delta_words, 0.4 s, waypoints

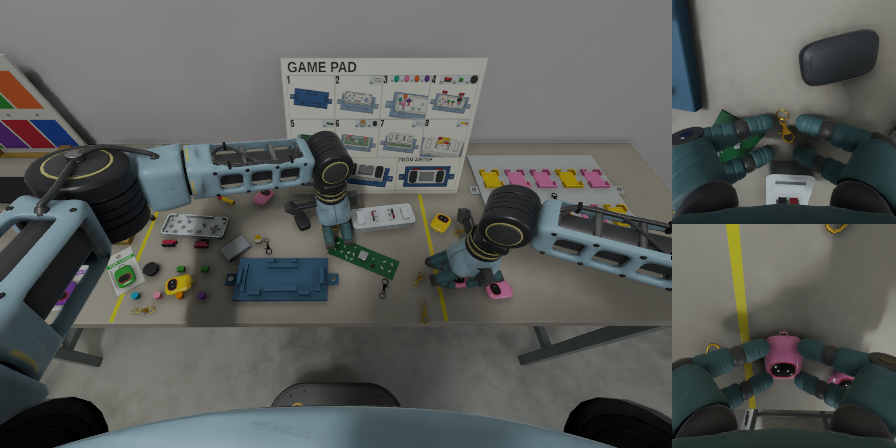R 241 546 233, 0 100 1, 100 0 6, 22, tips 19 -20 107, 19 19 107, -19 18 106, -19 -19 107. L -3 547 348, 5 100 1, -20 0 98, 18, tips 19 18 108, 19 -17 108, -19 -17 109, -19 17 109. Base. Head 0 56. Camera 1320, 0 83 56, 100 0 0

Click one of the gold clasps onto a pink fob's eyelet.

R right 1 down 3 cw 1 close 14t500509494i500484488m500486491r500515489 L up 3 tipaway 0 close 4t500499500i500503499m500504498r500496498 B500500500 E500500
